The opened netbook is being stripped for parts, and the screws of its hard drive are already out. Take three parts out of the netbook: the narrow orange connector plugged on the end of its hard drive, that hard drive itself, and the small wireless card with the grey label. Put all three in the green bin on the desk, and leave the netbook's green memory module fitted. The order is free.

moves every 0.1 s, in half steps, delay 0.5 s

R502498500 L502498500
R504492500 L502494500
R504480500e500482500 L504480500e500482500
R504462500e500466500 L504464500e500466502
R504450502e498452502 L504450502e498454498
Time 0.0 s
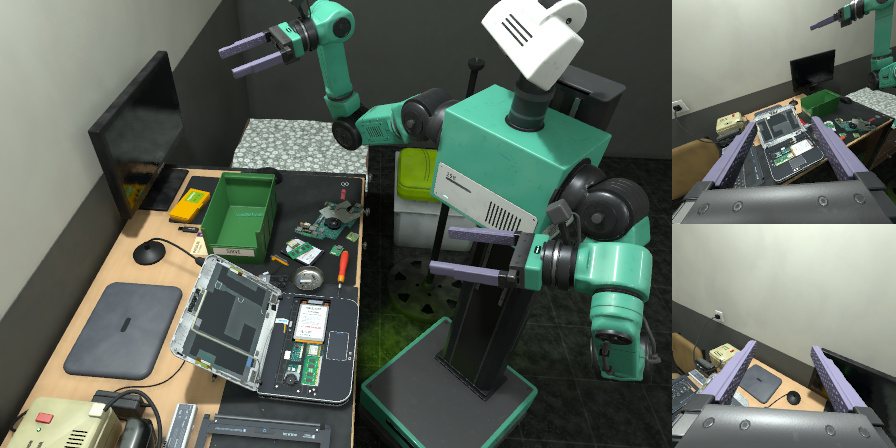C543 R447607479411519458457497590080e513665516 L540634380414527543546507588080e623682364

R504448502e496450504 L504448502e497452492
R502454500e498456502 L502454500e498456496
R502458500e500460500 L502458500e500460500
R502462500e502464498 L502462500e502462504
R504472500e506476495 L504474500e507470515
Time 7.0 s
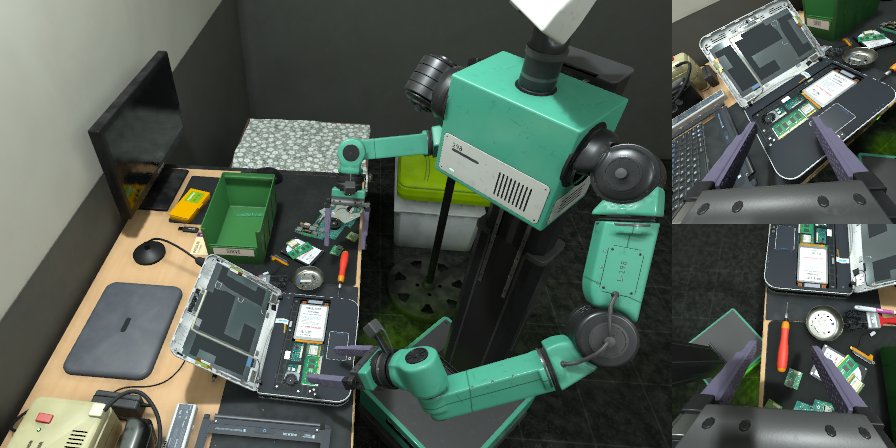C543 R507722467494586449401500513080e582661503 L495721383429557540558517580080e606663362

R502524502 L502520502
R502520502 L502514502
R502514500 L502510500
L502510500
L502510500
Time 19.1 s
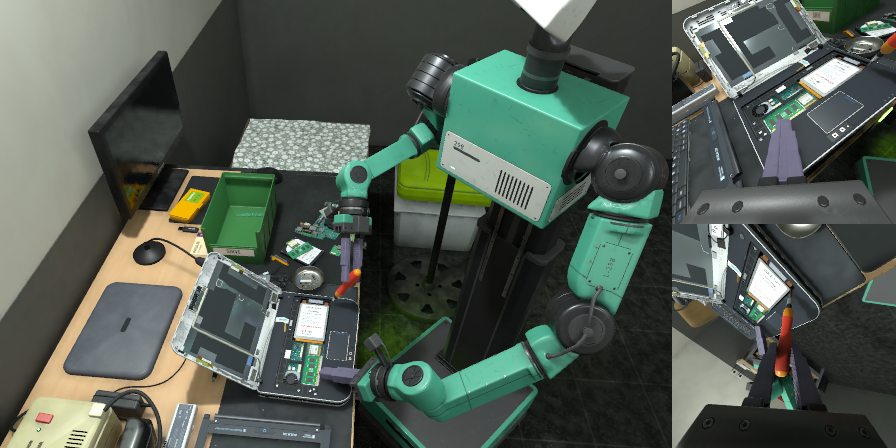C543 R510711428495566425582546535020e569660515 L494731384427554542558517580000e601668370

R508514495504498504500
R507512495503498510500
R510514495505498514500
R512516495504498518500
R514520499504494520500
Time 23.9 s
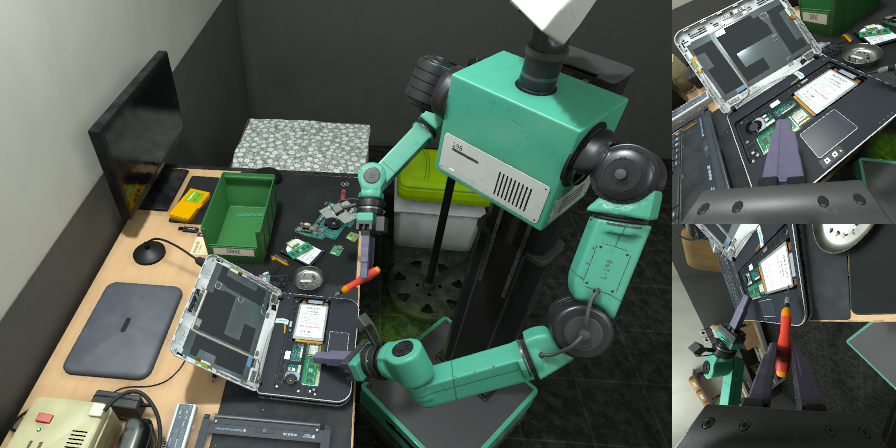C543 R518715435493563422540573556019e572648524 L491728390429558540558517580000e601666367

R486488495500510478500 L502510502
R486490495500512480500 L502516502
R485490493500512480500 L502520502
R485488493500510478500 L502526502
R483490492500510478500 L502530502
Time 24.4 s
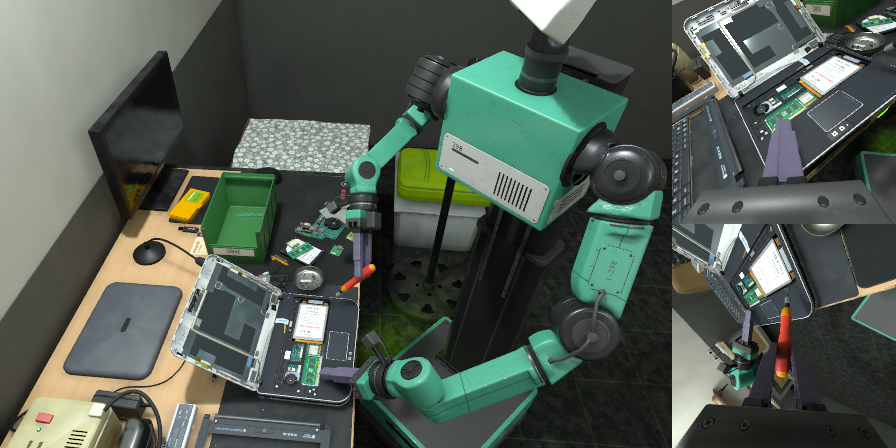C543 R515710431500566425565557550019e562651526 L494731383429557540558517579000e602667368

R481490492500510478500 L502532502
R481490492500510480500e483512492
R483492492502508482500e487512493
R487494493501506486500e488508495
R493496493501504492500
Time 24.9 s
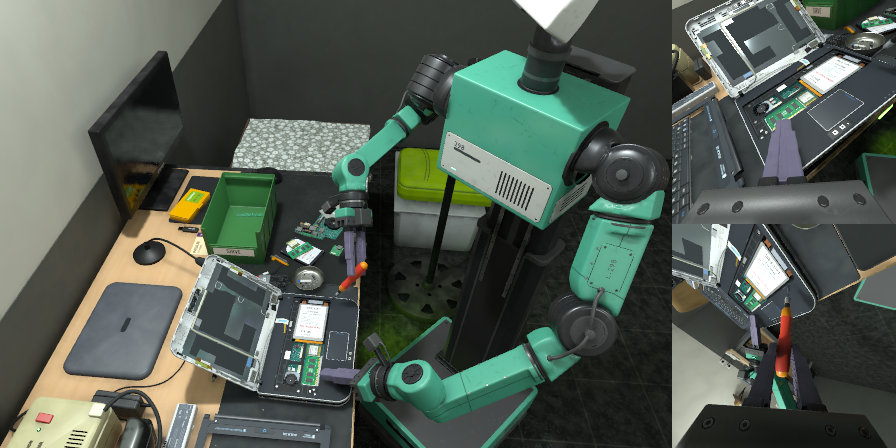C543 R512707430505566425578544544019e557653526 L494731383428556541558517580000e602667369

R496500496
hold
hold
hold
hold
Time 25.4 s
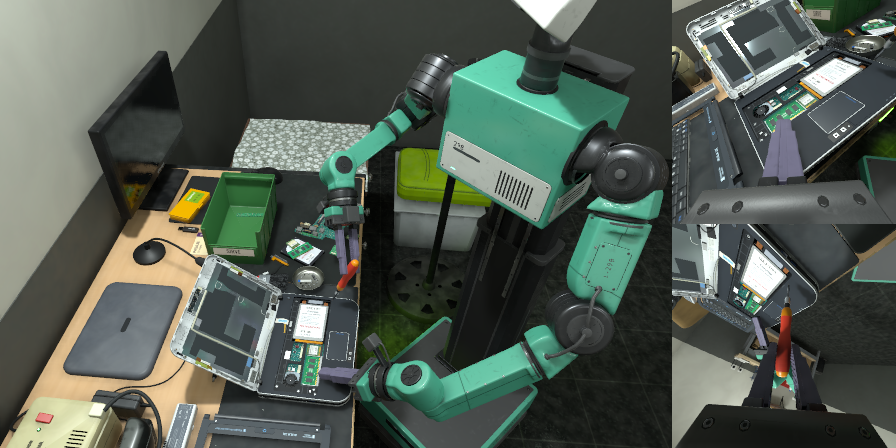C543 R509704429510564424588530537019e552655524 L494731384427554541558517580000e601668370

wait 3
R492502495
hold
R494502495
hold
R496500496
hold
R496502500496500500500
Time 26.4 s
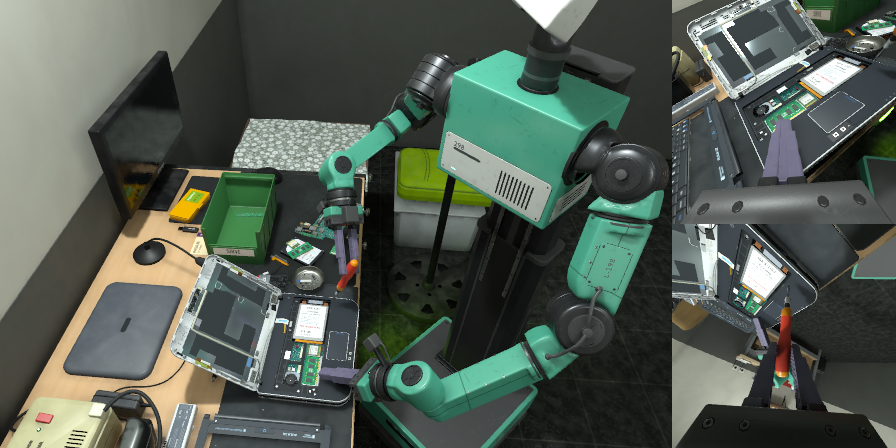C543 R509704428510564424589529536019e552656524 L494731383427554541558517580000e601668370

R495506506490500501500
R497508510488500503500
R497508510486500503500
R497508510486500501500
R495508512486500501500
R495510508488502503500
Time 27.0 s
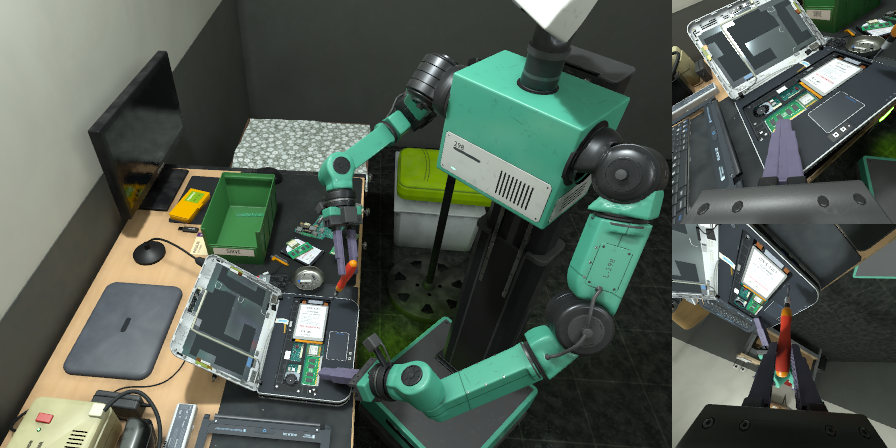C543 R508705429510563423589529536019e552656524 L494731383427554541558517580000e601668370

R496514502492502503500
R496516498498500504500
R496514496
R494512495502500502500
R494512495502502502500
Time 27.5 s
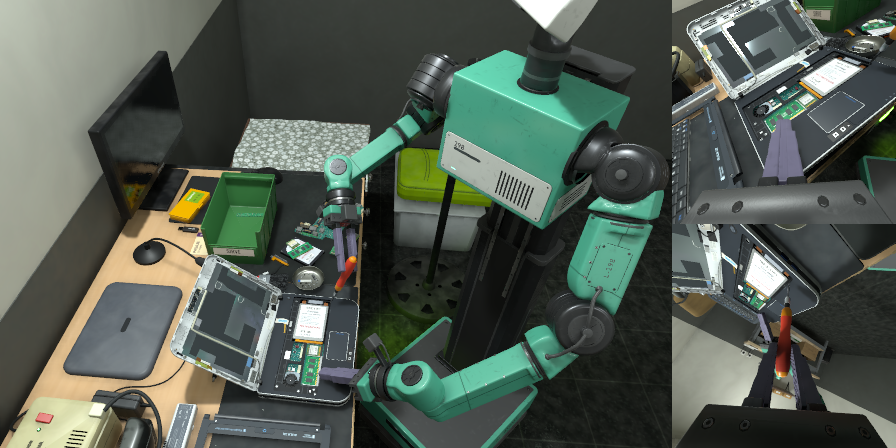C543 R508706432509552415588536531019e559657522 L494731383427554541558517580000e601668370

R496510496
hold
R496502498500500500500
hold
hold
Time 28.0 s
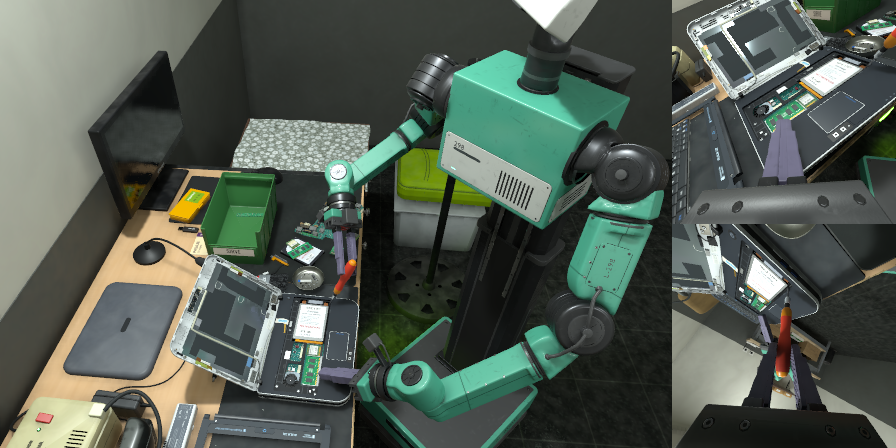C543 R508710432507550414587540530019e561659520 L494731383427554541558517580000e601668370

R500502496502500504500
R505504494501500508500
R506506495501502512500
R509506493503504516500
R509508493503502514500
R506506495501502512500
